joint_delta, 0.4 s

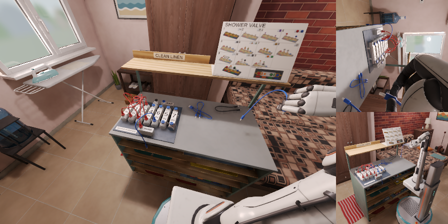R joints 54 15 84 10 132 144, 530 -255 1198, 75 20 -64, -20 98 8, 0, tips 24 52 154, 26 78 156, 9 65 88, -15 62 79, -31 59 72. Torso joints 470. Base. Head 14 43. Camera 21 174 1541, 71 17 -69, 23 -97 0

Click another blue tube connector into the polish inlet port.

Rt504525486i505477485m500500499r501501499l501500500 B500500500
